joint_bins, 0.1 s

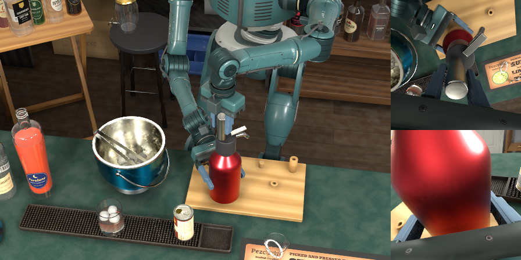R joints 26 -2 -35 75 -139 26 -29, 586 110 83, 66 71 -26, 73 -68 0, 90. L joints 100 12 -86 52 -86 101 -159, 589 94 292, 0 0 -100, 35 94 0, 32. Torso joints 373. Base. Camera 1748 482 1467, -67 -27 -70, -36 93 -1

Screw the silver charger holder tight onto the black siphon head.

128 128 128 128 128 128 128 195 128 128 128 128 128 128 128 97 128 128 128 128
